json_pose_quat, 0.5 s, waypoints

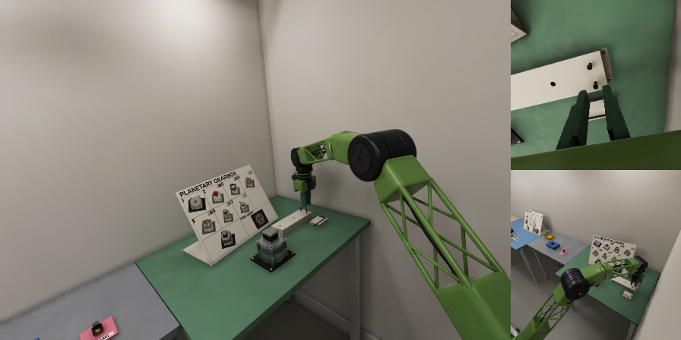R 994 -152 60, 0 0 -100, 29 -96 0, 22. Camera 112 462 548, 89 -38 -26, -42 -90 -11
{"arm": {"position": [0.994, -0.152, 0.060], "rotation": [0.001, -0.989, -0.146, 0.002], "gripper": 0.022}}

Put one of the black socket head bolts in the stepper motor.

{"arm": {"position": [0.996, -0.152, 0.033], "rotation": [0.001, -0.989, -0.146, 0.001]}}
